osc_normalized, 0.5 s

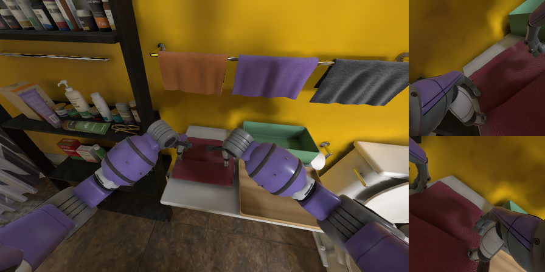R 539 -24 43, -7 0 -100, 100 0 -7, 41, tips 15 19 124, 24 75 126, 6 75 125, -10 40 66. L 541 173 42, -7 0 -100, -100 0 7, 41, tips 15 -19 124, 23 -75 125, 7 -75 125, -10 -40 66. Base. Head 9 45. Camera 174 13 534, 70 11 -70, 16 -99 0

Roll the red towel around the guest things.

[0.055, -0.010, 0.075, -0.003, -0.071, 0.001, 0.16, 0.000, 0.000, 0.000, 0.000, 0.000, 0.000, 0.000, 0.000, 0.000, 0.000, 0.000, 0.000, 0.045, -0.009, 0.077, -0.007, -0.072, -0.001, 0.14, 0.000, 0.000, 0.000, 0.000, 0.000, 0.000, 0.000, 0.000, 0.000, 0.000, 0.000, 0.000, 0.000, 0.000, 0.000, 0.000, 0.000]
